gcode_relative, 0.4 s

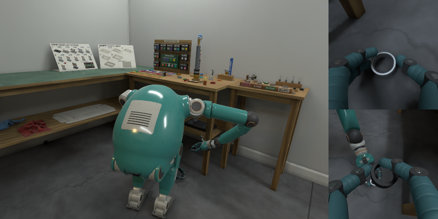R 358 -220 305, 31 78 -54, 95 -26 17, 25, tips 0 -27 145, 12 2 144, -12 30 147. L 367 -146 25, 21 -81 -54, -97 -12 -20, 34, tips 0 29 145, 12 -17 147, -12 -28 147. Base. Camera -993 -399 1074, 90 29 -32, 32 -95 3

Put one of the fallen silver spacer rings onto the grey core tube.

T1 G91 G1 X0.0 Y0.0 Z0.0 A0.0 B0.0 C0.0 S11.0
T2 G91 G1 X0.0 Y0.0 Z0.0 A0.0 B0.0 C0.0 S29.9
T2 M100 (index) 0.0 5.7 0.1
